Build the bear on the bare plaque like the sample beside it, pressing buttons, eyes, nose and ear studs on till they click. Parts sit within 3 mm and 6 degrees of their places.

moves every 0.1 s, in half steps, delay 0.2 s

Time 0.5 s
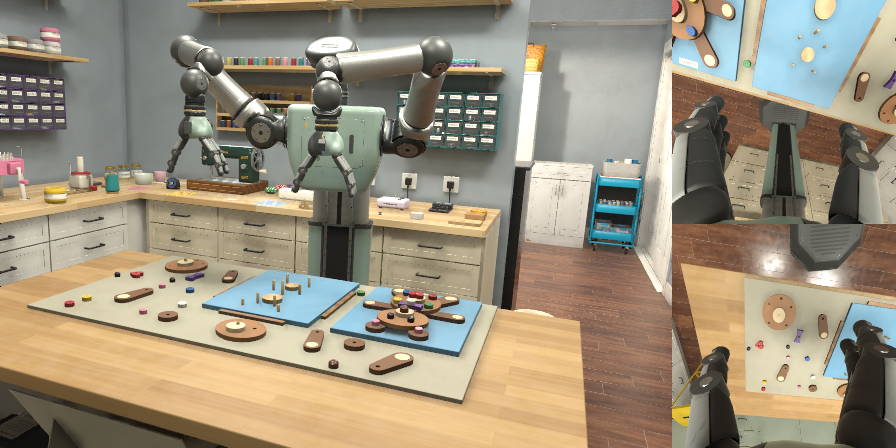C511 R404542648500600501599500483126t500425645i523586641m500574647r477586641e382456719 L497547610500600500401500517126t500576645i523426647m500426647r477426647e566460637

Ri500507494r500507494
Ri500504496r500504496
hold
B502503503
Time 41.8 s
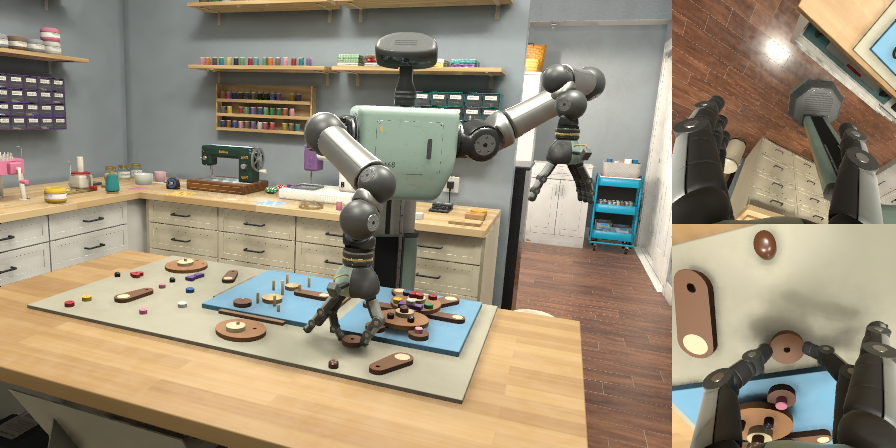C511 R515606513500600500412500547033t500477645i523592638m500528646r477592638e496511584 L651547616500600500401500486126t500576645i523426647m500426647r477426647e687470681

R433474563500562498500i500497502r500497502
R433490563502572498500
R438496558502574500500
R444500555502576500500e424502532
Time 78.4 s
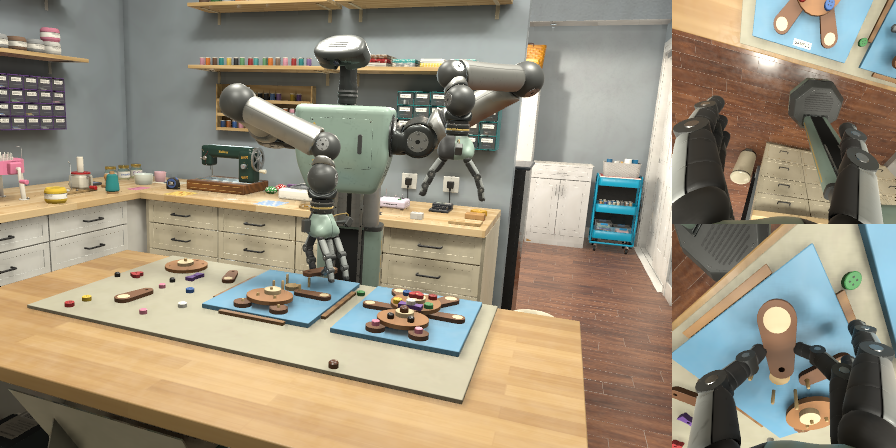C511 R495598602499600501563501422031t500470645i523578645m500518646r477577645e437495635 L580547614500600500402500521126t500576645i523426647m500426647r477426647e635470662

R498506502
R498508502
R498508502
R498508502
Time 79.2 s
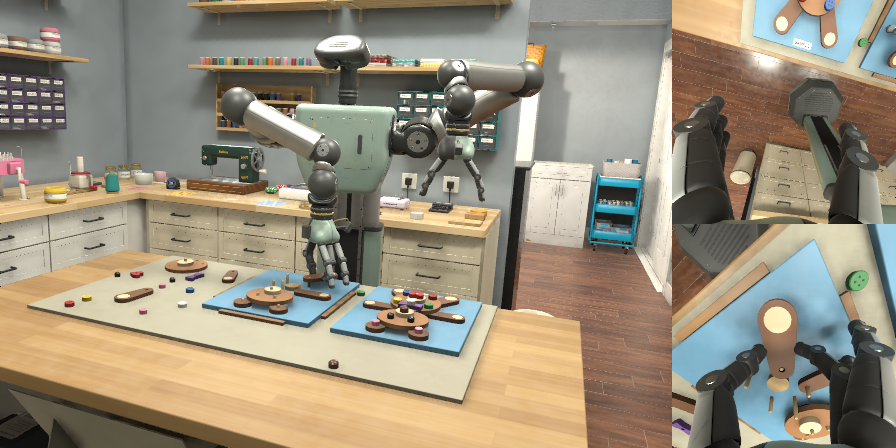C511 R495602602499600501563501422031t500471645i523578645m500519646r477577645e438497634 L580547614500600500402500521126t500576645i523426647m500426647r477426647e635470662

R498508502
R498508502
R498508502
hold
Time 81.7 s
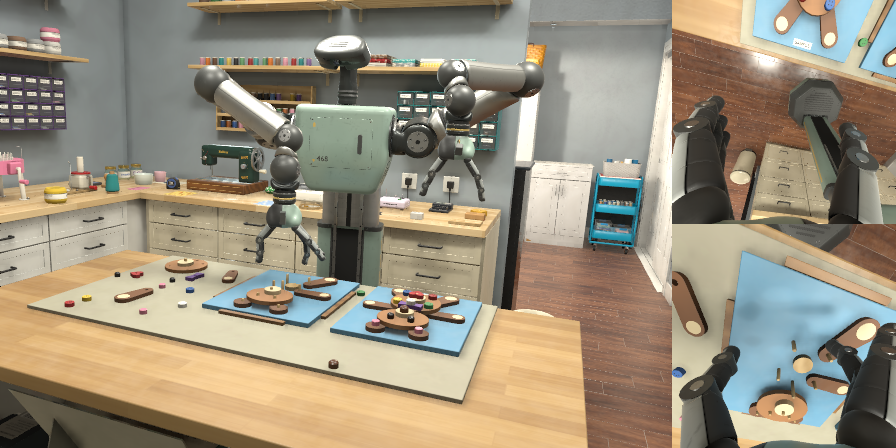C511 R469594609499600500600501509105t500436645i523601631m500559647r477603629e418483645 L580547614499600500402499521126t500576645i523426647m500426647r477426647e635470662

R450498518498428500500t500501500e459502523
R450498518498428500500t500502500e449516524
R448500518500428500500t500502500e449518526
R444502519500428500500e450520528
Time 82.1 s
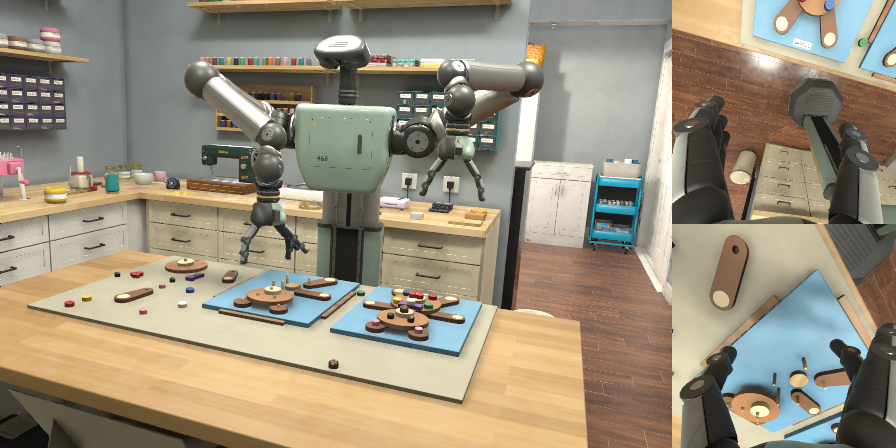C511 R459594613499600500581501559110t500434645i523601631m500562647r477603629e410481650 L580547614499600500402499521126t500576645i523426647m500426647r477426647e635470662

R444500519500430500500e452516530
R440504519500428500500e455512533
R437510522500430500500e453522536
R441520521500444500500e456534531
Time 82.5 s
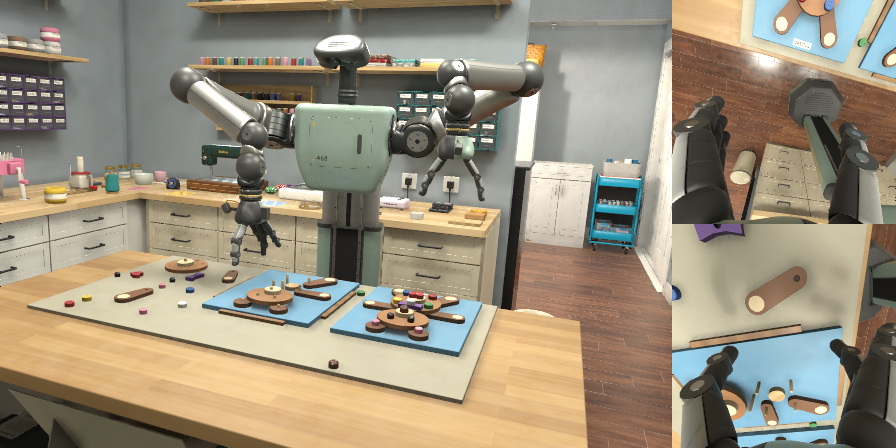C511 R447594616500600500539500592109t500436645i523601631m500562647r477603629e398484657 L580546614500600500402500521126t500576645i523426647m500426647r477426647e635470662

R448532516500460500500e459544525
R469536511500480500500e477540510
R488532504
R500518502498500502500
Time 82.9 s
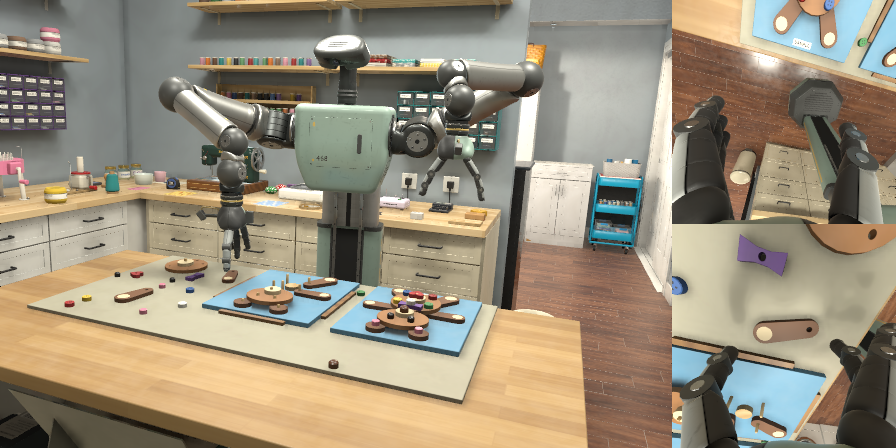C511 R435600620501600500503500600109t500436645i523601631m500562647r477603629e388491664 L580546614500600500402500521126t500576645i523426647m500426647r477426647e635470662

hold
hold
hold
hold
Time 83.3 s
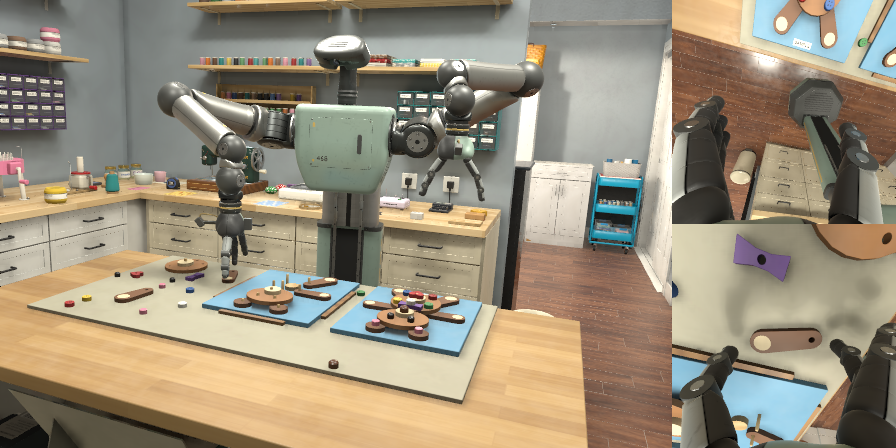C511 R434604620500600500502500600109t500436645i523601631m500562647r477603629e387494664 L580547614500600500402500521126t500576645i523426647m500426647r477426647e635470662

hold
R500500502
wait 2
R500498502
hold
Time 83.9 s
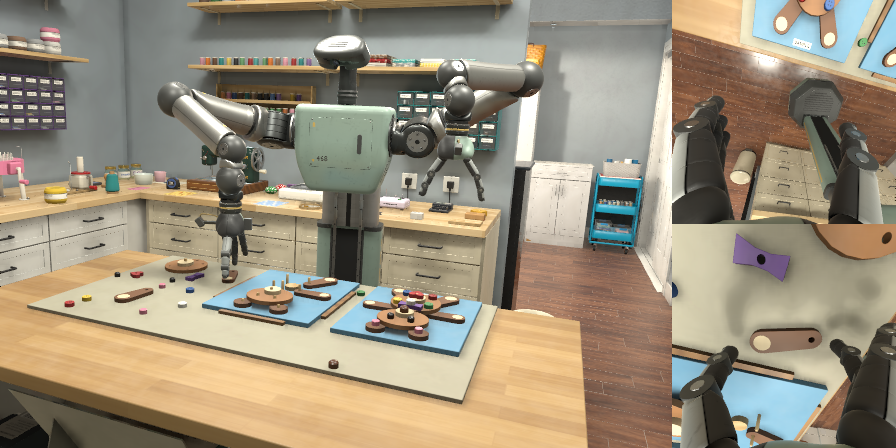C511 R434604620500600500502500600109t500436645i523601631m500562647r477603629e387494664 L580547614500600500402500521126t500576645i523426647m500426647r477426647e635470662

hold
R501506504
R501512506500498500500
R499516504
R498518502
R500516502
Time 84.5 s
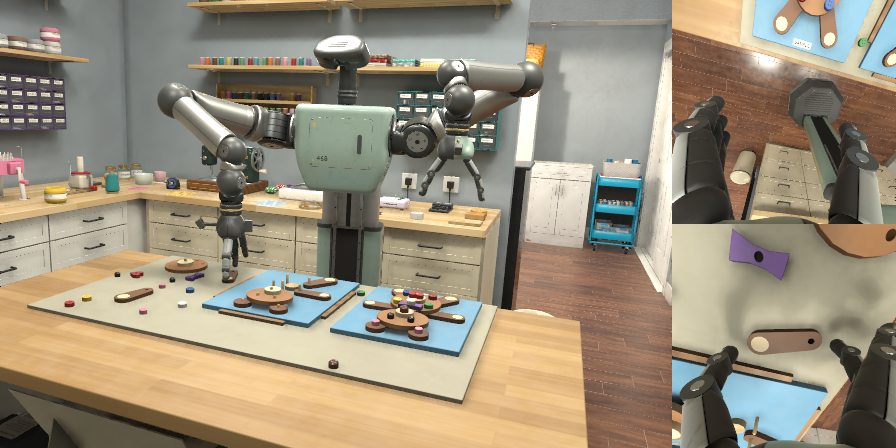C511 R435606620500600500501500600109t500436645i523601631m500562647r477603629e388495664 L580547614500600500402500521126t500576645i523426647m500426647r477426647e635470662

R500512502
R500506502
R500504502
hold
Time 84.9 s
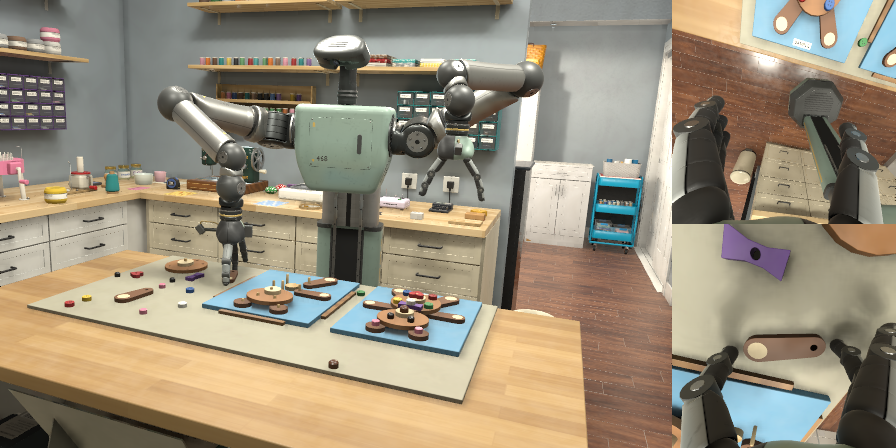C511 R434609620500600500501500600109t500436645i523601631m500562647r477603629e388497663 L580547614500600500402500521126t500576645i523426647m500426647r477426647e635470662

hold
Rt500501500i500502498m500499500
Rt500504500m500496500
hold
Rt500504500m500495500
Rt500504500m500494500
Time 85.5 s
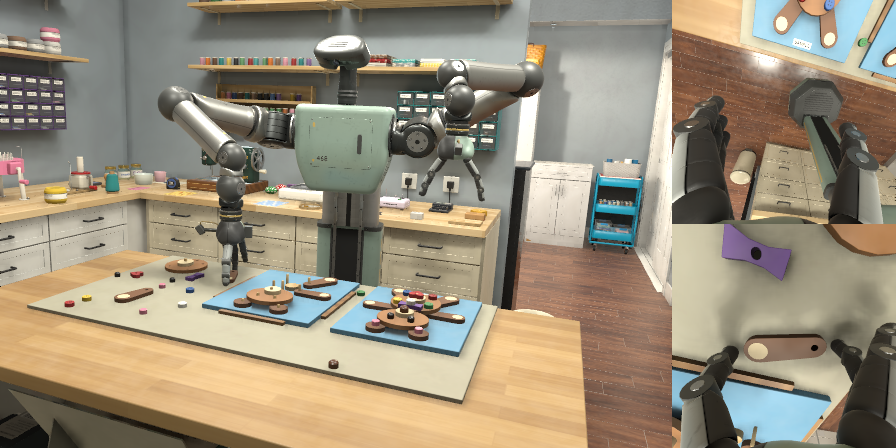C511 R435609620500600501501499600109t500437645i523600631m500563646r477603629e388497662 L580547614500600500402500521126t500576645i523426647m500426647r477426647e635470662

Rm500494501
Rt500504500m500493501
R498502502m500493501
hold
Rt500503500m500493501
Rt500503500m500493501
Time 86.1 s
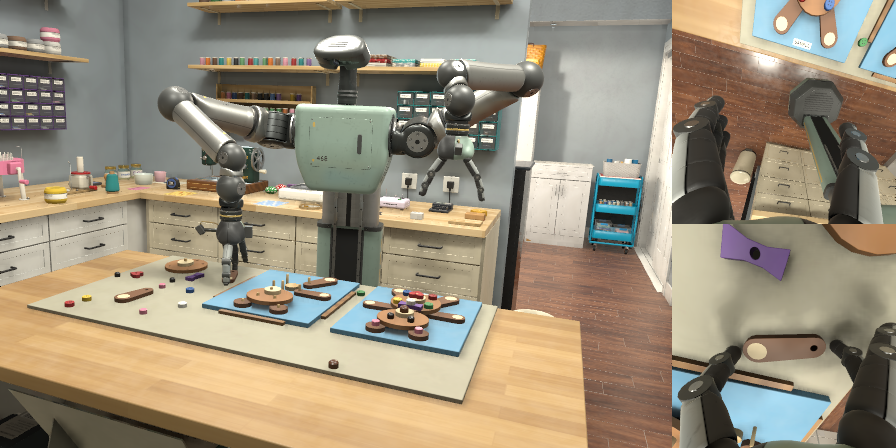C511 R435609621500600500501500600103t500440645i523600631m500561646r477603629e388498662 L580547614500600500402500521126t500576645i523426647m500426647r477426647e635470662

Rt500503500m500492501
Rt500503500
Rt500503500
Rt500503500
Rt500503501m500492501
hold
Rt500503500
hold
Rt500503500m500493501
Rt500503500
hold
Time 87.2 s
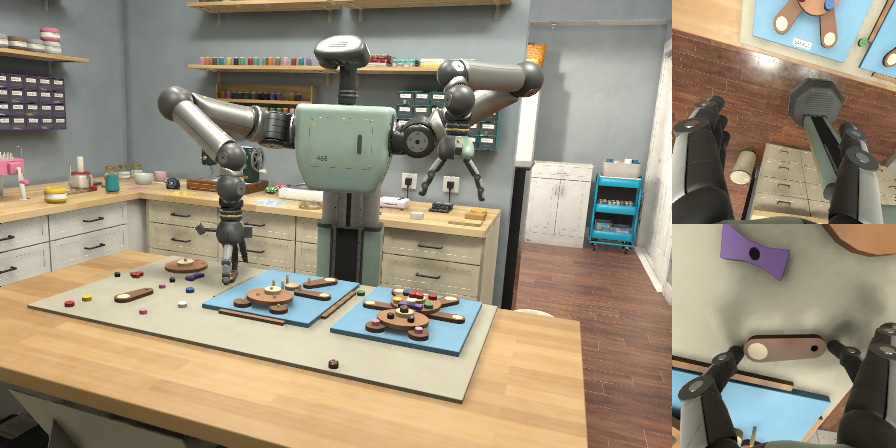C511 R434609621500600500501500600098t500443645i523600631m500558646r477603629e388498662 L580547614500600500402500521126t500576645i523426647m500426647r477426647e635470662

Rt500503500
Rt500503500
Rm500497501
Rt500503501
hold
Rt500501501i500502498m500493502
Rt500508501i500499500m500482502r500497502
Rt500514500i500496503m500472500r500494505
Rt500517500i500494505m500469499r500494505
Ri500495504r500494505
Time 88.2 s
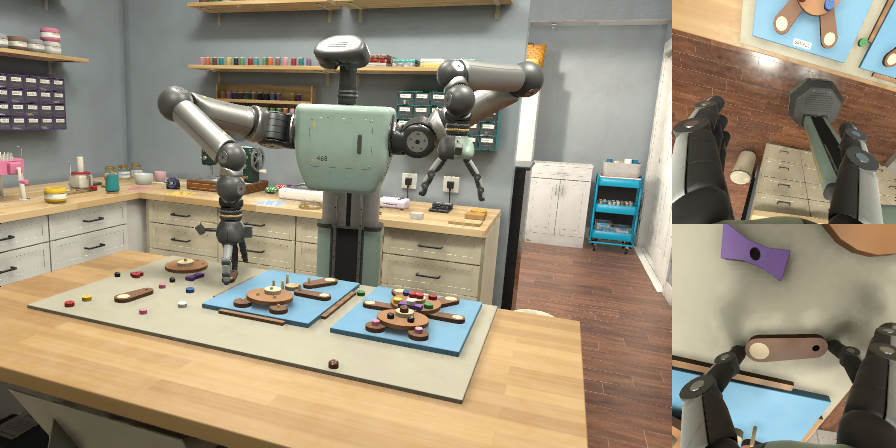C511 R434609621500600500501500600095t500445645i523600632m500558646r477602630e388497662 L580546614500600500402500521126t500576645i523426647m500426647r477426647e635470662

Rt500517500i500496503r500494505
Rm500471499r500493505
Ri500497502r500493505
Ri500503497r500504497
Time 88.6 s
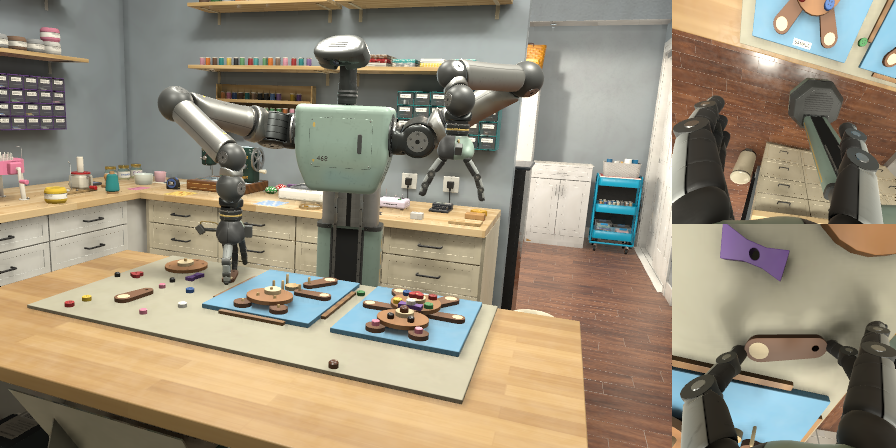C511 R434609621500600500501500600091t500447645i523592638m500556646r477595635e388497662 L580547614500600500402500521126t500576645i523426647m500426647r477426647e635470662

Ri500503497
Ri500504497r500506496
Ri500508494r500504497
Ri500509493r500503497
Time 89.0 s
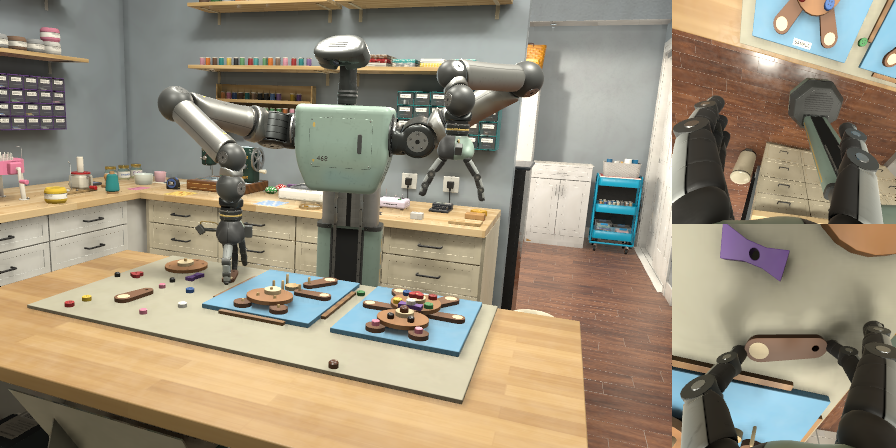C511 R434609621500600500501500600091t500447645i523591638m500556646r477595636e388497662 L580547614500600500402500521126t500576645i523426647m500426647r477426647e635470662

Rr500503497
Ri500506495r500503497
hold
hold
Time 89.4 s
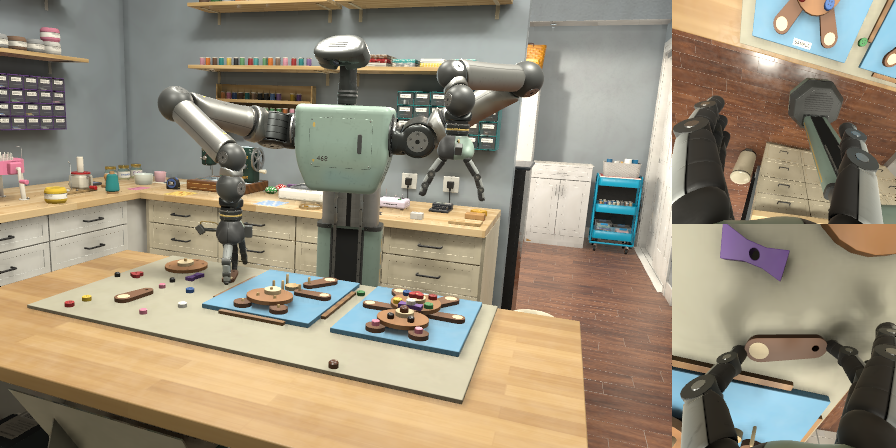C511 R434609621500600500501500600091t500447645i523600631m500556646r477596635e388497662 L580546614500600500402500521126t500576645i523426647m500426647r477426647e635470662

hold
R500502500
R500496500
R500482502
R500462502
R504440497500502500500
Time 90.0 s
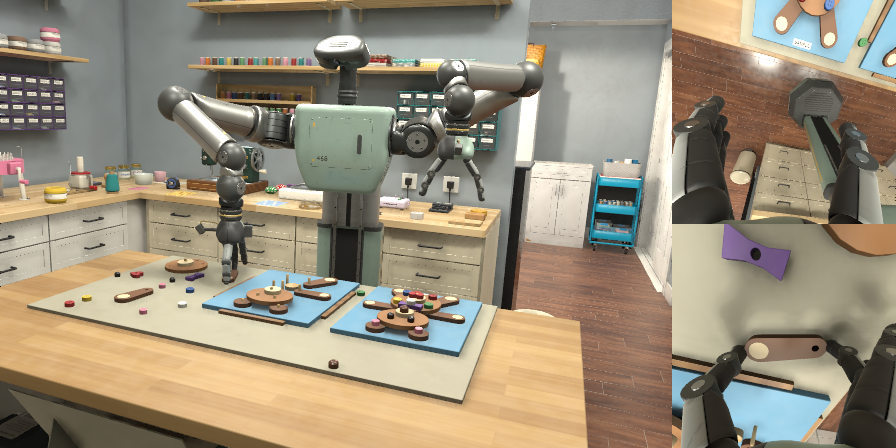C511 R434608620500600500501500600091t500447645i523604628m500555646r477596635e388497662 L580547614500600500402500521126t500576645i523426647m500426647r477426647e635470662

R511430490500508500500
R521442477500532500500e521470489
R529460467500558500500e529482475
R533476464502568500500e528496469
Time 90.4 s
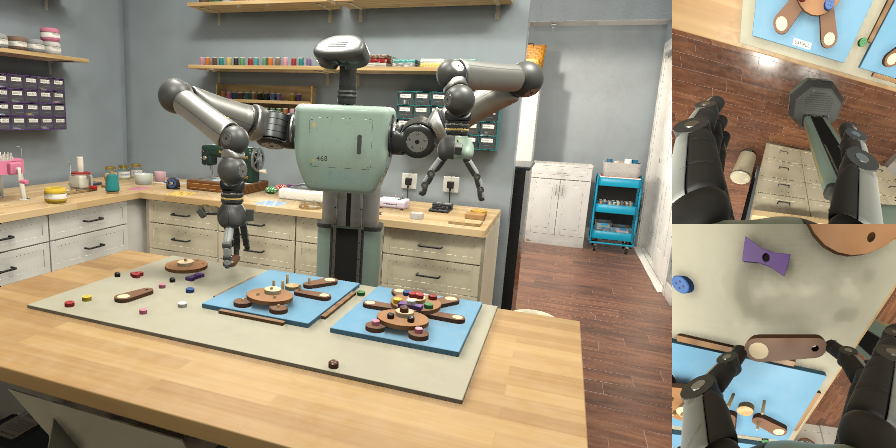C511 R436596619500600500507500600091t500447645i523604628m500555646r477596635e388492665 L580546614500600500402500521126t500576645i523426647m500426647r477426647e635470662

R529486465502570498500e528504469
R527492467500570498500
R528494469498570500500
R526496472500570500500
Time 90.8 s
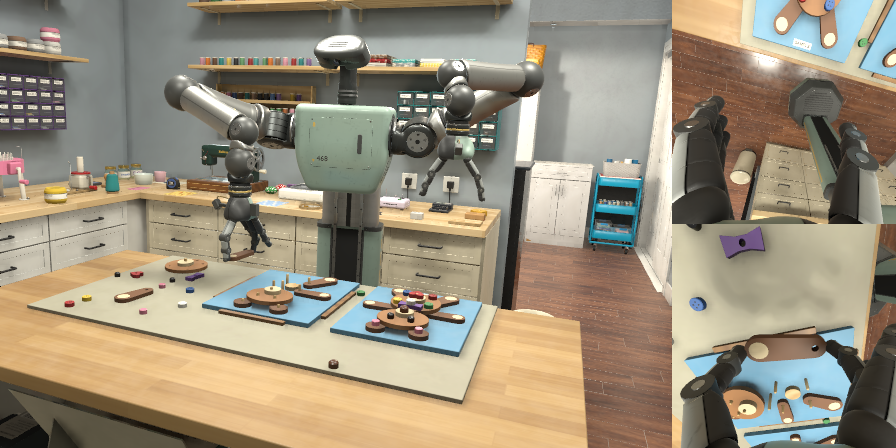C511 R443591610500600500556499583091t500447645i523604628m500555646r477596635e394490659 L580547614500600500402500521126t500576645i523426647m500426647r477426647e635470662

R526498472500570500500
R526500470500570498500
R526502470500570498500e532508473
R526504470500570500500e542494471
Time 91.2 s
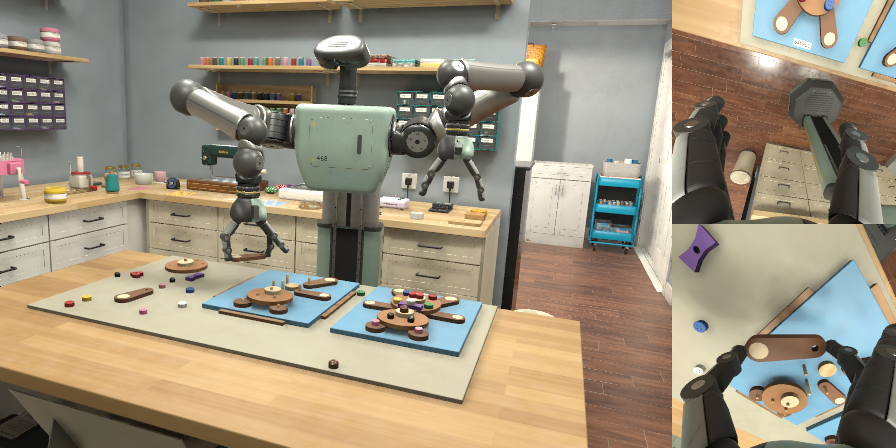C511 R449591603500600500590500543091t500447645i523604628m500555646r477596635e399493653 L580546614500600500402500521126t500576645i523426647m500426647r477426647e635470662

R527504467500570500500e542498471
R529512467500570500500e540518469
R530522469500564500500e536530470
R517528479498544498500e523528480
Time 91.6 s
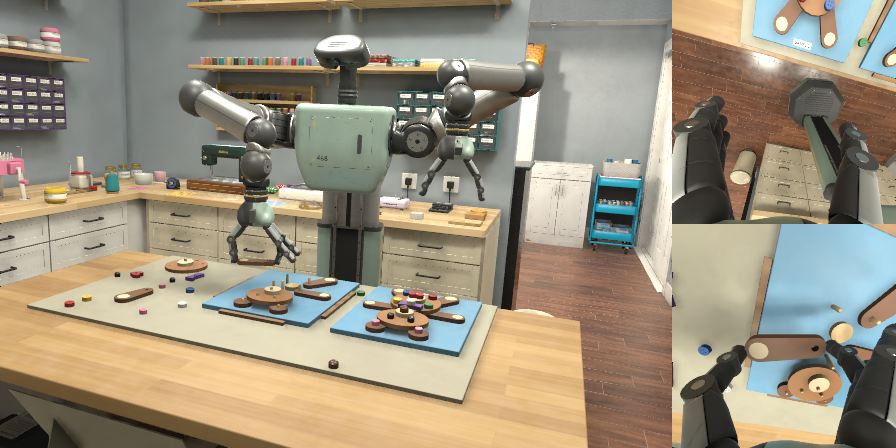C511 R455592596500600500600500491091t500447645i523604628m500555646r477596635e407493647 L580546614500600500402500521126t500576645i523426647m500426647r477426647e635470662

R505528493498524498500e512524488
R498516502
hold
hold
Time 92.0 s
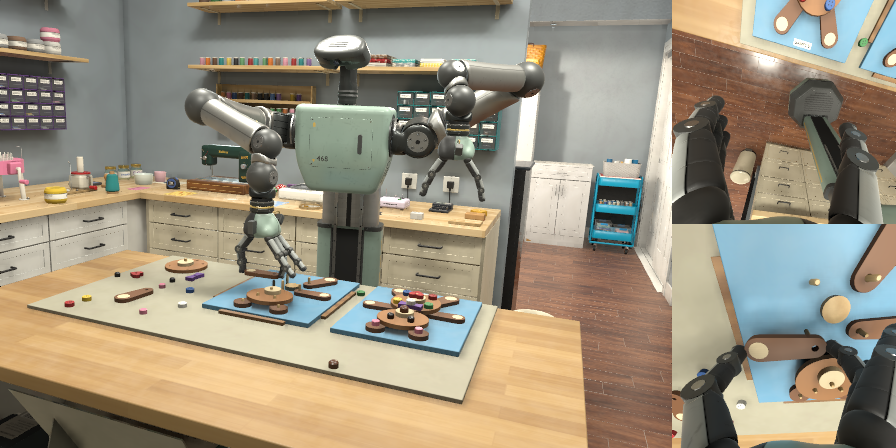C511 R459598592500600500593500463091t500447645i523604628m500555646r477596635e412499643 L580547614500600500402500521126t500576645i523426647m500426647r477426647e635470662

R498500502500500500500
hold
hold
hold
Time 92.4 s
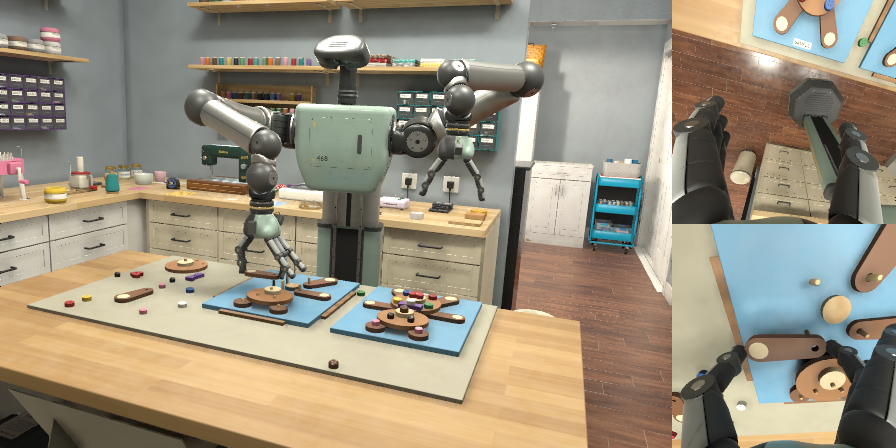C511 R459598592500600500593499463091t500447645i523604628m500555646r477596635e412499643 L580547614500600500402500521126t500576645i523426647m500426647r477426647e635470662

hold
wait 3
R499500504502498502500
R497500509
R499502506502498502500
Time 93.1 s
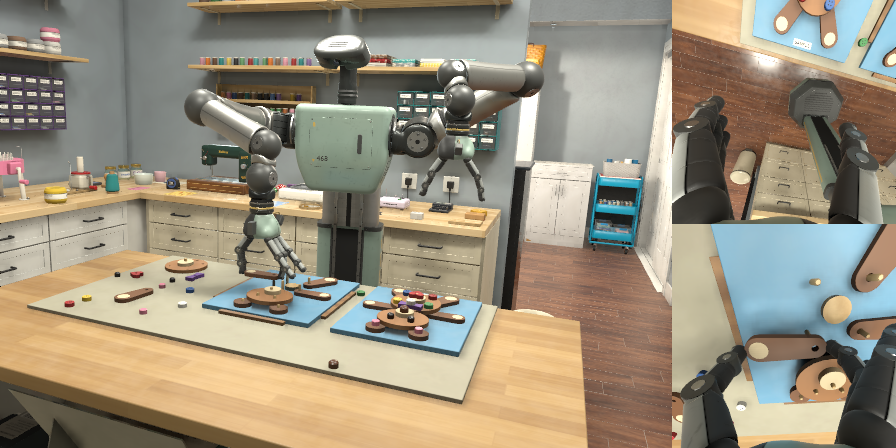C511 R459598592500600500593499463091t500447645i523604628m500555646r477596635e412499643 L580547614500600500402500521126t500576645i523426647m500426647r477426647e635470662

R499502504
R499506504
R498508502
R498508502
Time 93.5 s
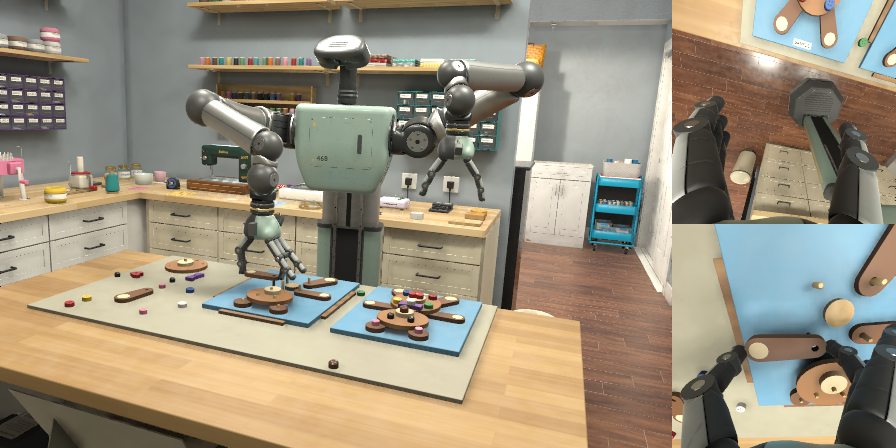C511 R459599592499600501593501465091t500447645i523604628m500555646r477596635e413499642 L580547614500600500402500521126t500576645i523426647m500426647r477426647e635470662

R498508502
R498508502
R498508502
R498508502
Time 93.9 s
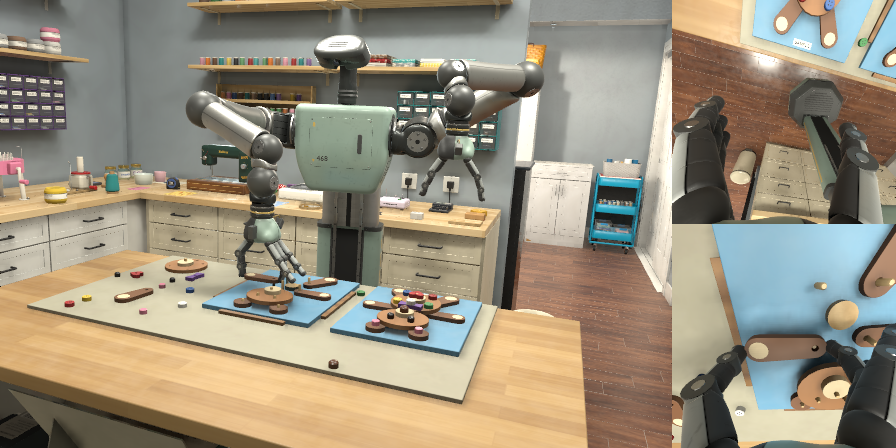C511 R459601593499600502593501464091t500447645i523604628m500555646r477596635e413501642 L580547614500600500402500521126t500576645i523426647m500426647r477426647e635470662

R498508502
R498508502
R499508504
R501508504
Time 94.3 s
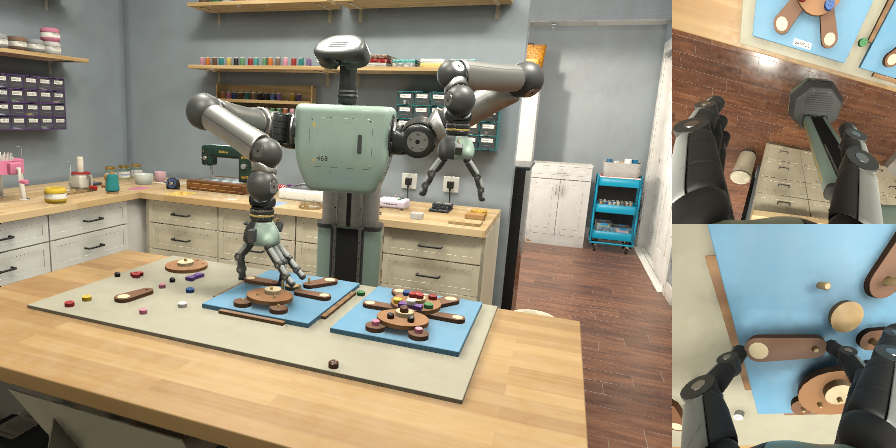C511 R458603592499600501593501465091t500447645i523604628m500555646r477596635e413502642 L580547614500600500402500521126t500576645i523426647m500426647r477426647e635470662

R498508502
R498506502
Ri500502498r500503497
Rr500503497
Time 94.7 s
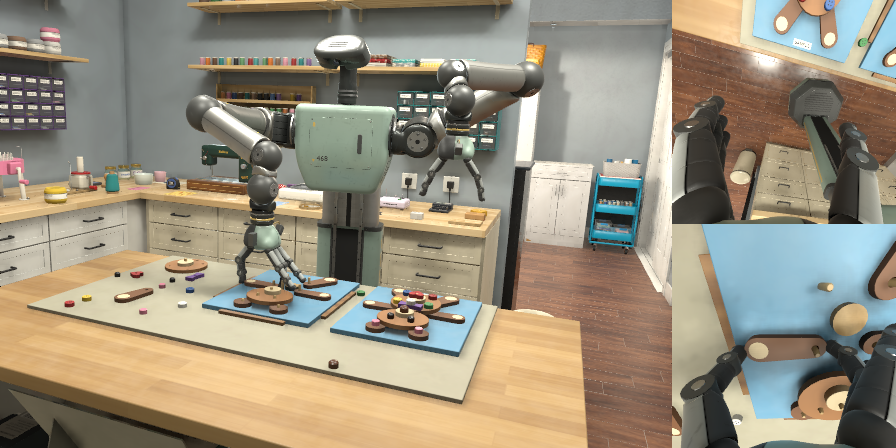C511 R459605592499600501594501465091t500447645i523604628m500555646r477597634e413503641 L580547614500600500402500521126t500576645i523426647m500426647r477426647e635470662

hold
Rt500514500m500477500r500502499
Rt500505501i500501500m500491501r500501499
R498500502t500499500i500499500m500501500r500501500
hold
